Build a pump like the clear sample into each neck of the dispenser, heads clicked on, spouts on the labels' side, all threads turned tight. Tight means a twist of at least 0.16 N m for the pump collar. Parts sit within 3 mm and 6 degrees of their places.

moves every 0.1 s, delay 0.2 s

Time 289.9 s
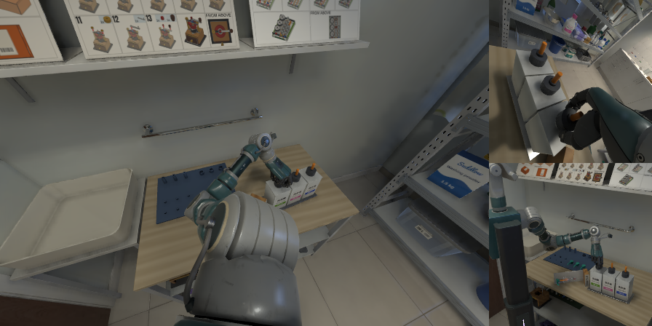C545 R538646370501600501587499451041t517519624i525575626m507575626r490542556l478542551e465619317 E416545

R499501500500448502500t500496500i500502500m500503500e507525461
R500500500500444501500t500498500m500503500
R500501501501444501500m500502500e524525462
R501500500501444501500m500501499
R501500499501444501500
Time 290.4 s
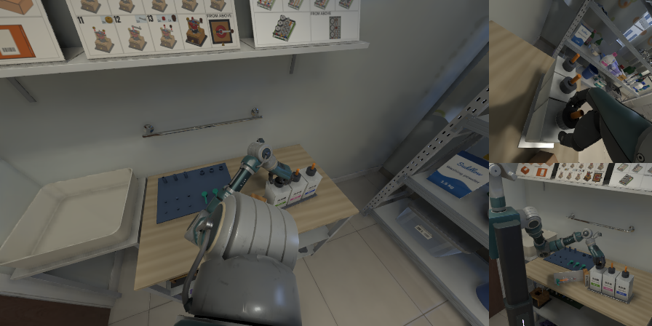C545 R537646370500600499596500527048t516515624i525579626m507579626r490542556l478542551e470631299 E416545

R501499498501444501500m500499500e552519476
R501500498501445501500i500501500r500499502l500499502
R502499499501445501500t499500500i499500500r500499504
R501500499500444502500l501498505
R501499499500444502500r500499506l501499504
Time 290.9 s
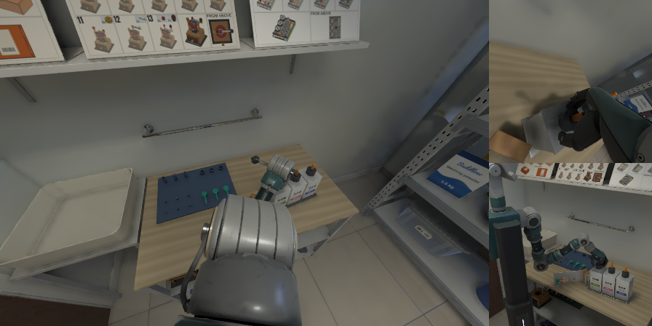C545 R537646371501600500530500595048t516515624i525579626m507579626r490541557l478541552e496639287 E416545

R500499499500444502500l500500503e557491509
R500499499500444502500r500500504l500500503
R499499499500444502500m500500499r500500502l500500502
R500498499500444501500r500500502e565473514
R500498500500444501500l501500501e576461511
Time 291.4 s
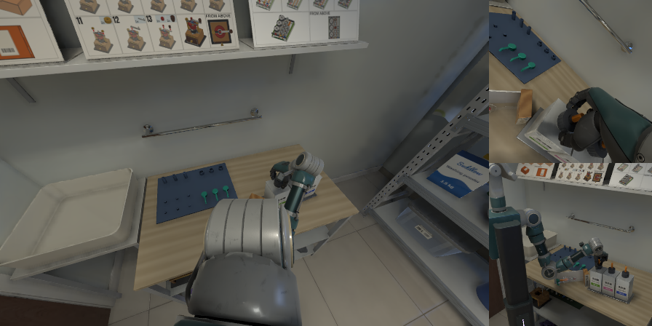C545 R536646371501600500435501576048t515515624i524578626m507579626r490540565l478540558e525634290 E416545

R501498499500448501500e573452513
R501499498499467501500e545465512
Rl500499501
hold
hold
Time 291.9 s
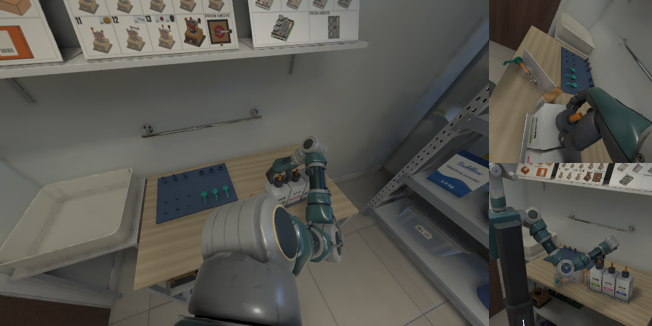C545 R536646370500600500400500506048t515515624i524578626m507579625r490540566l479540559e551618294 E416545

Rt500503500i500496499m500498500e503496501
R500500499500501500500t500505500i500494499m500496500
R499500499500502500500i500495500m500496500e504496500
R498500499500506500500t500504500i500496500m500496500
R499500499500522500500t500499500i500496500m500496500
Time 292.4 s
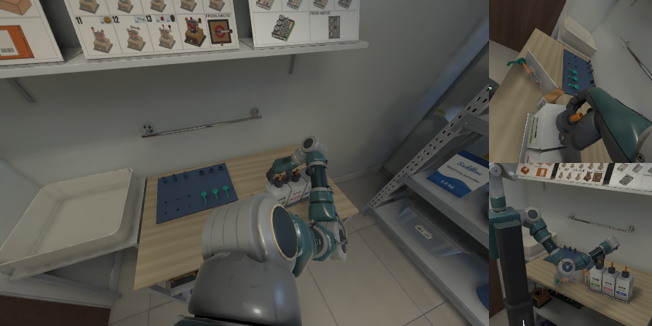C545 R536646370500600500400500507042t515518624i524574625m507576625r490540566l479539560e553617294 E416545

R499500499500541500500i500501500m500496500
R500500499500552499500t501504500i500499500m500499500e476525468
R500500499500555499500t501512498i499496499m499497499r500501498l500500498
R500501500500555499500t502518497i499491499m499492498r500500497l501500497e465525474
R500501500500555499500t501518496i499490498m499490497r500500497
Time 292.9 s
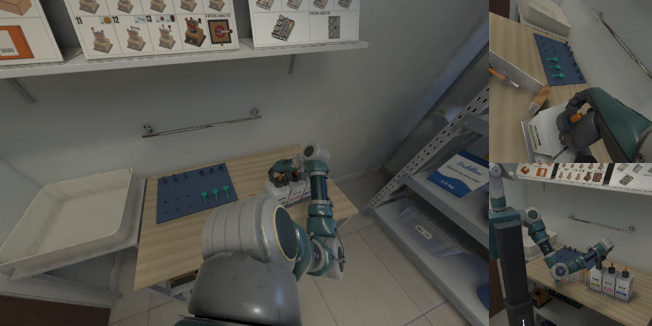C545 R536646370500600499422500562040t515518624i524573625m507574625r490540566l479539560e544627281 E416545

R500501500500556499500t501518497i499489498m500489497r500500497l501501497e454522488
R500501499500556499500t501518496r500500497
R500501499500556499500r500500497l501500498
R500501499500556498500r500500497l500500498e444514515
R500501498499556498500
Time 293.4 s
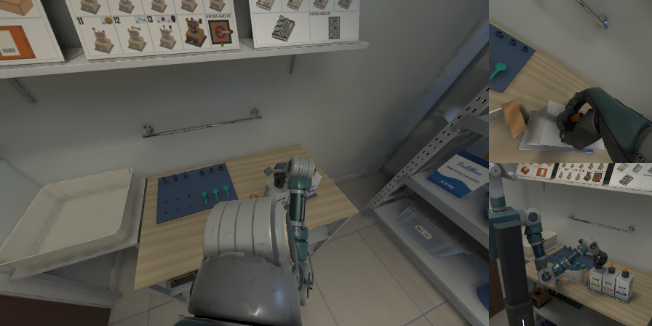C545 R537646371499600500520500598038t515520624i524572625m507573625r490540561l479540555e521637276 E416545

R500501498499556499500r500501497l500500498
R500501498499556499500
R500500499499556499500l500501498
R499500499498556499500e444483550
R499500499498555499500r500501499e433470558
